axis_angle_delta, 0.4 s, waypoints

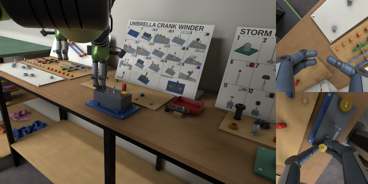R 407 50 74, 0 0 -100, -87 -50 0, 13, tips 0 -16 143, 12 13 145, -12 15 145. L 460 327 109, -1 0 -100, 70 72 -1, 22, tips 0 20 130, 12 -19 131, -12 -19 130. Base. Camera -50 -405 302, 78 51 -37, 56 -83 5

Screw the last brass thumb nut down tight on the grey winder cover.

right position: 0.0 -0.1 0.0; rotation: 0.00 0.01 -1.00 27.5; gripper: 0.0; thumb: 0.0 1.5 -0.6; index: 0.0 -1.2 -0.5; middle: 0.0 -1.5 -0.6
left position: 0.0 0.0 0.0; gripper: 2.2; thumb: 0.0 0.0 0.0; index: 0.0 0.0 0.1; middle: 0.0 0.0 0.1
base: 0.0 0.0 0.0
